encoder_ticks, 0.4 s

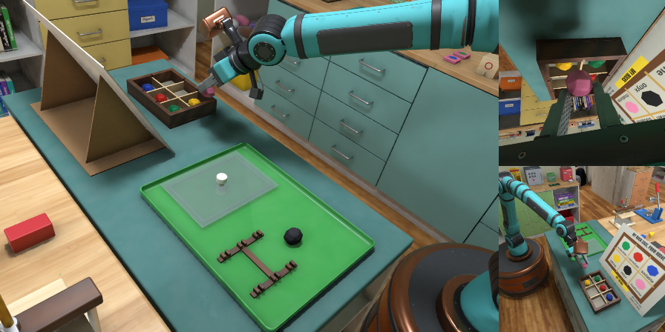R joints 32 14 96 -14 28 20, 794 -481 114, 52 -45 -73, 66 75 1, 30. Base. Camera 910 406 600, -22 -74 -63, -98 18 12
2408,2211,3135,1891,2364,2271,30,0,0,2048

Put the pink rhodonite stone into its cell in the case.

2436,2350,2920,1841,2501,2372,0,0,0,2048
